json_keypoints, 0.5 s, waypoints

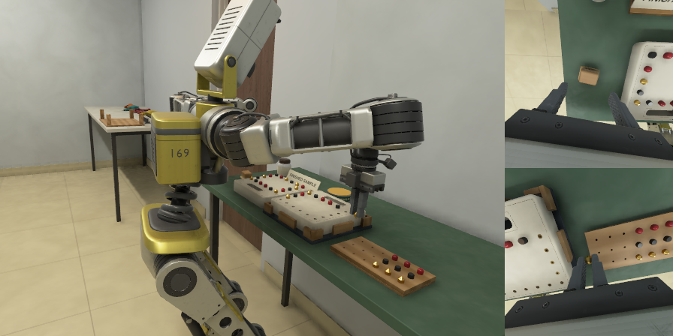R 390 -204 90, -1 0 -100, 19 -98 0, 12. L 303 436 110, 0 0 -100, 0 -100 0, 76. Base. Camera -187 -879 429, 35 90 -27, 93 -35 5
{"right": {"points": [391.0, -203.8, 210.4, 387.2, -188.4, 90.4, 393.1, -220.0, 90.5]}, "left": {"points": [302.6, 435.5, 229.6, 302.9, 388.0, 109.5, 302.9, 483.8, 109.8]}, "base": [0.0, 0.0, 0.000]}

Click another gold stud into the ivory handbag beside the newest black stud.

{"right": {"points": [424.9, -120.9, 209.8, 422.6, -110.9, 89.8, 426.3, -130.6, 89.8]}, "left": {"points": [302.5, 435.8, 229.3, 302.7, 388.0, 109.3, 302.8, 483.8, 109.4]}, "base": [0.1, 0.0, 0.000]}
